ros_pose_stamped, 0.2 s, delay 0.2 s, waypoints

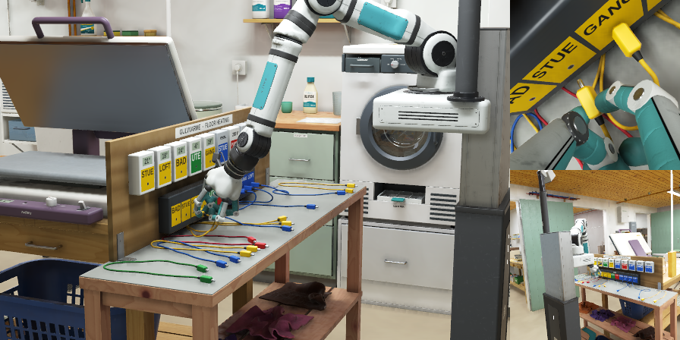R 598 305 61, 61 -5 -79, -79 6 -61, 39, tips 0 28 100, 11 -2 143, 16 22 108, -16 22 108, -13 -2 144. Base. Camera -346 2206 562, 38 -91 -18, -92 -38 0
pose: {position: {x: 0.5977, y: 0.3048, z: 0.0614}, orientation: {x: -0.643, y: 0.695, z: -0.237, w: 0.219}}
gripper: {position: 0.0388}
thumb: {thumb_x: 0.0000, thumb_y: 0.0283, thumb_z: 0.1005}
index: {index_x: 0.0114, index_y: -0.0018, index_z: 0.1429}
middle: {middle_x: 0.0159, middle_y: 0.0218, middle_z: 0.1079}
ring: {ring_x: -0.0160, ring_y: 0.0218, ring_z: 0.1085}
little: {little_x: -0.0130, little_y: -0.0018, little_z: 0.1435}
base: {forward: 0.0000, left: 0.0000, turn_left: 0.000}

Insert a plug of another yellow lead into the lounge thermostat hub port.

pose: {position: {x: 0.6051, y: 0.3046, z: 0.0608}, orientation: {x: -0.670, y: 0.665, z: -0.230, w: 0.236}}
gripper: {position: 0.0386}
index: {index_x: -0.0047, index_y: -0.0015, index_z: 0.1324}
middle: {middle_x: 0.0160, middle_y: 0.0219, middle_z: 0.1081}
ring: {ring_x: -0.0157, ring_y: 0.0221, ring_z: 0.1077}
little: {little_x: 0.0033, little_y: -0.0008, little_z: 0.1329}
base: {forward: 0.0001, left: 0.0007, turn_left: 0.000}
